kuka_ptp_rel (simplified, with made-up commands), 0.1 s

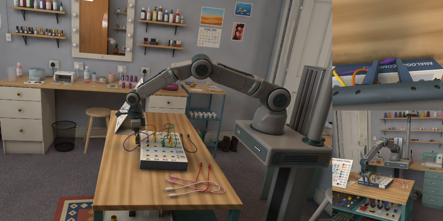R joints 6 68 -13 62 12 60 -15, 666 -141 846, -14 1 -99, -8 -100 0, 37. Torso joints 589. Base. Camera 774 1093 1393, -18 -94 -29, -98 16 9

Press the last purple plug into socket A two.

PTP_REL {A1 0.07, A2 0.58, A3 0.09, A4 -0.11, A5 0.03, A6 -0.48, A7 -0.02}
